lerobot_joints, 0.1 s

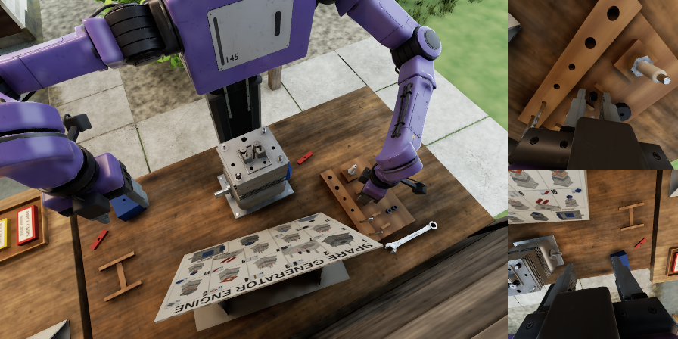R joints 133 87 67 119 -27 -136 85, 390 -383 1126, 0 0 -100, -1 -100 0, 60. L joints 54 39 108 91 -85 -103 -69, 512 175 829, 0 0 -100, -50 86 0, 26. Torso joints 797. Base. Camera 627 -217 1539, -43 16 -89, 43 90 -4
{"right_j1.pos": 133.3, "right_j2.pos": 87.2, "right_j3.pos": 67.1, "right_j4.pos": 119.3, "right_j5.pos": -27.1, "right_j6.pos": -135.8, "right_j7.pos": 85.1, "right_grip.pos": 64, "left_j1.pos": 54.5, "left_j2.pos": 39.2, "left_j3.pos": 108.3, "left_j4.pos": 91.2, "left_j5.pos": -85.0, "left_j6.pos": -102.9, "left_j7.pos": -68.8, "left_grip.pos": 28, "t1.pos": 796.8, "forward.pos": 0.0, "left.pos": 0.0, "turn_left.pos": 0.0}

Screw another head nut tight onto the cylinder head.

{"right_j1.pos": 133.3, "right_j2.pos": 87.2, "right_j3.pos": 67.1, "right_j4.pos": 119.3, "right_j5.pos": -27.1, "right_j6.pos": -135.9, "right_j7.pos": 85.1, "right_grip.pos": 64, "left_j1.pos": 54.5, "left_j2.pos": 39.2, "left_j3.pos": 108.3, "left_j4.pos": 91.3, "left_j5.pos": -85.0, "left_j6.pos": -102.9, "left_j7.pos": -68.7, "left_grip.pos": 21, "t1.pos": 796.8, "forward.pos": 0.0, "left.pos": 0.0, "turn_left.pos": 0.0}
